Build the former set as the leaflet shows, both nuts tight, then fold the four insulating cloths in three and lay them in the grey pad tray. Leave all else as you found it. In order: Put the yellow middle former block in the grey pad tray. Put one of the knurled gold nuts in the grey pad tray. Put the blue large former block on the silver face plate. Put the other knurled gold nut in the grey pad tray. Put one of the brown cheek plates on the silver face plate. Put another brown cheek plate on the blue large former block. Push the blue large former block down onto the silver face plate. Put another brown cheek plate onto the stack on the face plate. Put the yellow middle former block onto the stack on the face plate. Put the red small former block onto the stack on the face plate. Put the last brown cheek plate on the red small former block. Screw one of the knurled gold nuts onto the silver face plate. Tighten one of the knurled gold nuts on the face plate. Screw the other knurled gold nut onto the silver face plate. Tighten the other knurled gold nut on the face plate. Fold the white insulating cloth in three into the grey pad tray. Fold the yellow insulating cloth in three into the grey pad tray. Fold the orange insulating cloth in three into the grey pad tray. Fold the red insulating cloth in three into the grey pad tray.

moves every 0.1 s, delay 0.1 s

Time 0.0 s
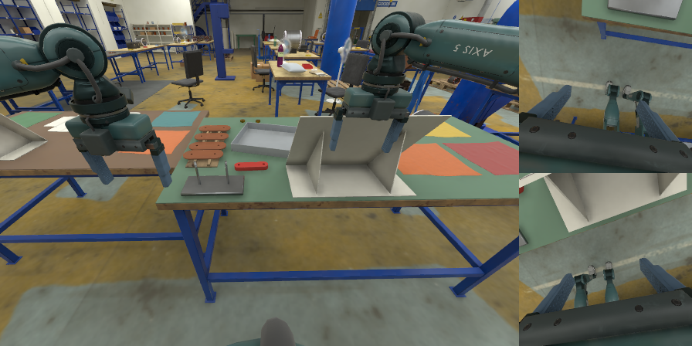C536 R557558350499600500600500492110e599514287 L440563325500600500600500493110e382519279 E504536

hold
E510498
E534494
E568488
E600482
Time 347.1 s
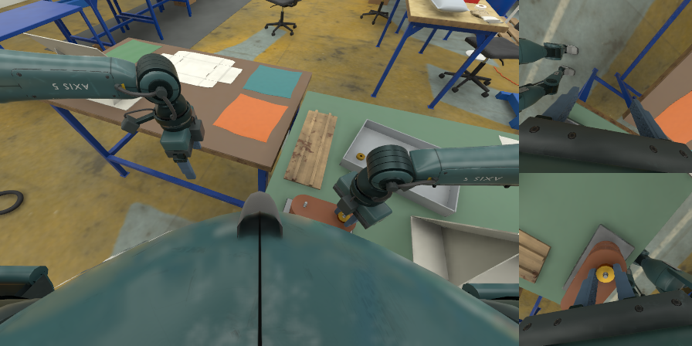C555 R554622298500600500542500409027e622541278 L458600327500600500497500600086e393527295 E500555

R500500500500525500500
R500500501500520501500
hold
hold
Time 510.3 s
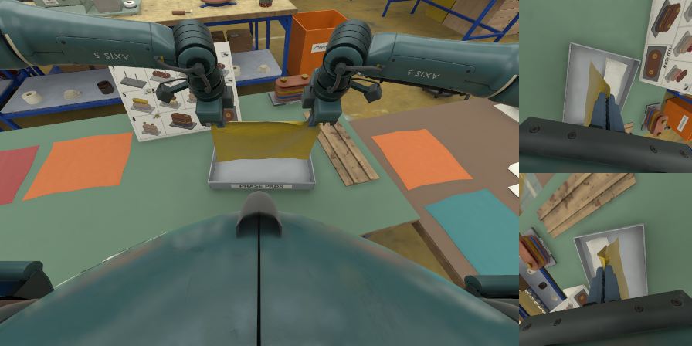C555 R534588350500595531500531405002e602534299 L475589350500595531500469595002e407520304 E500555

hold
R499502503 L499502504
R497504507 L497504507
R495506511500501500500 L495506511500501500500
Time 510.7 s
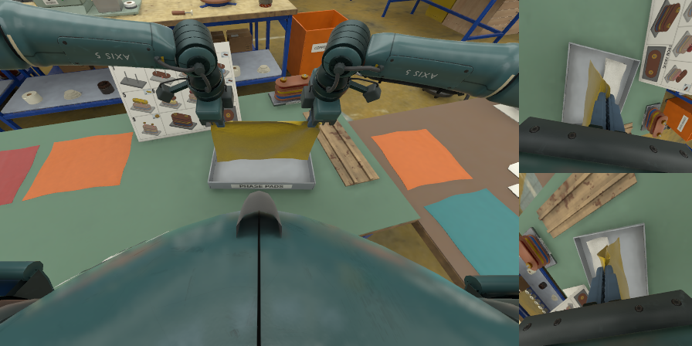C555 R533589351500595531500531405002e601535300 L474589351500595531500469595002e407520304 E500555

R494508513 L494507514
R496509513501501500500 L495508514501501500500
R498510513 L498509514
R499510513501500500500 L499510514501500500500
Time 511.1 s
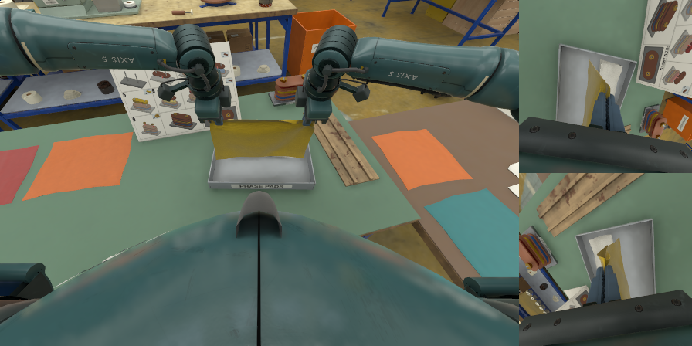C555 R532592355500595531499531405002e598536302 L472592356501595531501469595002e408523304 E500555

R500510514502500500500 L500511513502500500500
R500511513 L500511513
R500511513502500500500 L500510514502500500500
R501511514 L500511513
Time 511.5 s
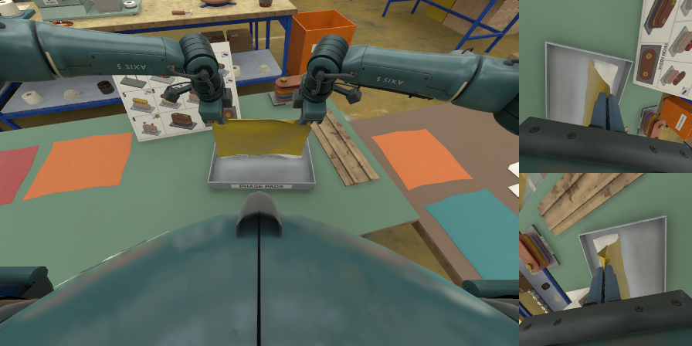C555 R531597362500594533499533406002e595539303 L472598363501594533502467594002e410526306 E500555

R501510514501500500500 L500510514501500500500
R500510514 L500509515501500500500
R500509514501500500500 L500509514501500500500
R500509514 L500509515
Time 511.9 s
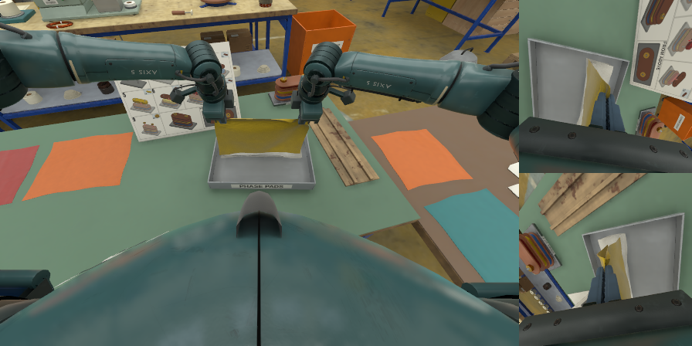C555 R531602368500594534499534406002e592541305 L472602369501594534501466594002e413529308 E500555

R501509514501500500500 L501509515501500500500
R501509515 L501509514
R500509514501500500500 L500509514501500500500
R500510514 L500511514501500500500
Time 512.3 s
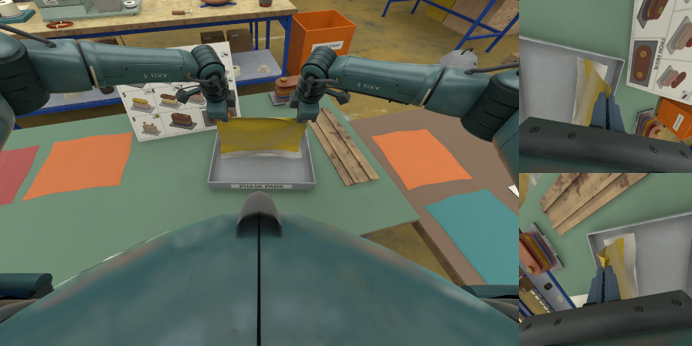C555 R532606375500594535499535406002e589543306 L472606376501594535501465594002e417533309 E500555

R500511513 L500511513
R501511512501500500500 L500511513501500500500
R501511512 L500511513
R500512513 L500512512
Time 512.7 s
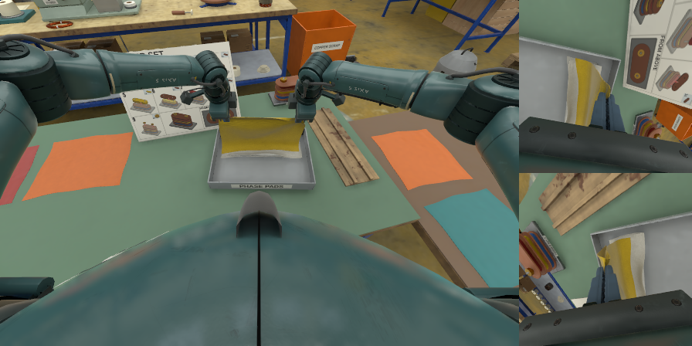C555 R532610380500593536499536407002e585546308 L472611381501593536501464593002e421537311 E500555

R500512512 L500512512501500500500
R500512512501500500500 L500512512
R500511512 L500512512
R501512512 L501512513501500500500
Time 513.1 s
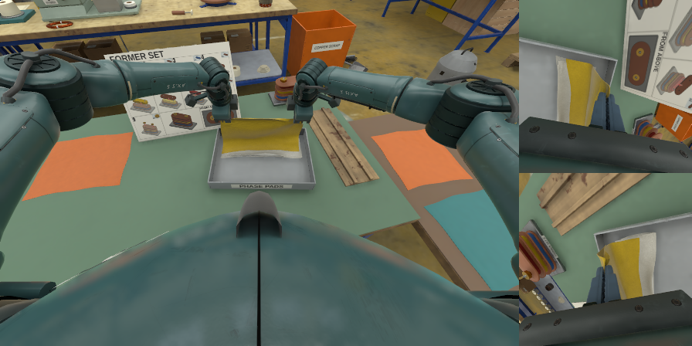C555 R532616386500593537499537407002e580549309 L472617387501593537501463593002e426541312 E500555

R501512512 L500512512
R500509509 L500509509
R500505506501500499500 L500506507
R500503503
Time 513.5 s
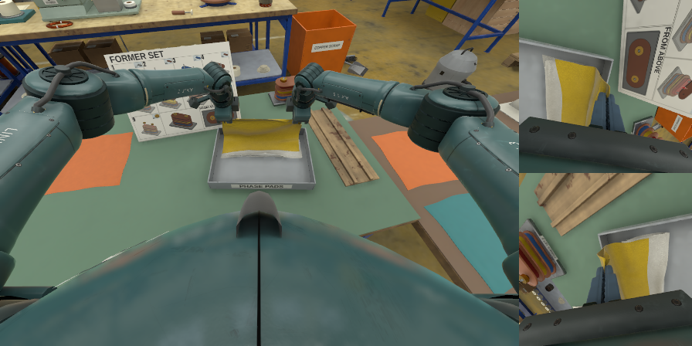C555 R532621391500593537498537407002e574552310 L473621392501593537501463593002e431546312 E500555

R500501501
L500500500
hold
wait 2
R500497497 L500497497
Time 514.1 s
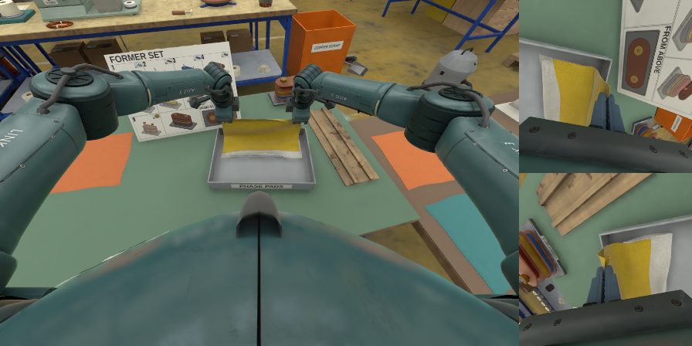C555 R532621391501593538499538407002e573553310 L473622392501593537501463593002e433547313 E500555

R500494494 L500494494
R500491491 L499491491
R500489489 L499489489
R500487489499500500500 L499487489
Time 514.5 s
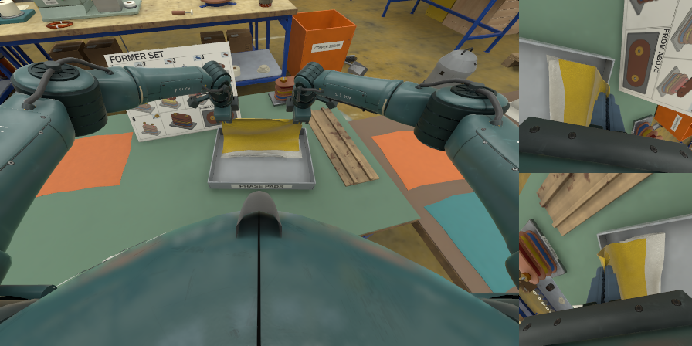C555 R532618388501593538499538407002e576551310 L473619389501593538501462593002e429544312 E500555

R500488489 L499488488499500500500
R500488489 L500488489
R501488489 L500488489
R500488488499501501500 L499488488
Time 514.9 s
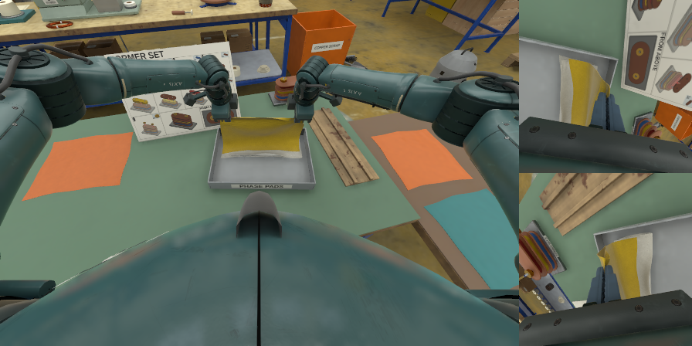C555 R532613383501593537499537407002e581548309 L473613384501593537501463593002e424540312 E500555

R500488488 L500489488499500501500e492487498
R499488489 L500488489
R500488489 L500487489499500500500
R500488489499500500500 L499488489
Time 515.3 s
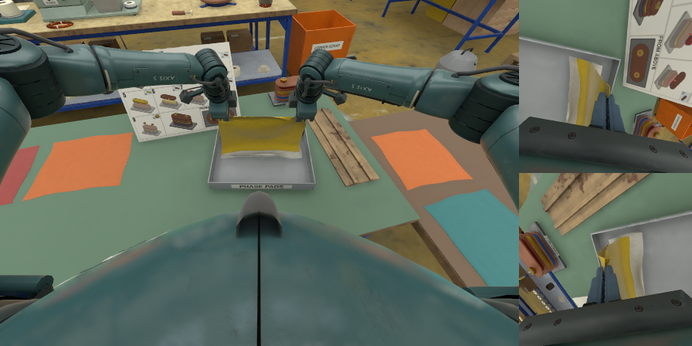C555 R532608378500593536498536407002e586545307 L472608379500593536502464593002e420535311 E500555

R500487489 L499488489499500500500
R500487489 L500487489
R500488489499500500500 L500487489499500500500
R500490488 L500489488
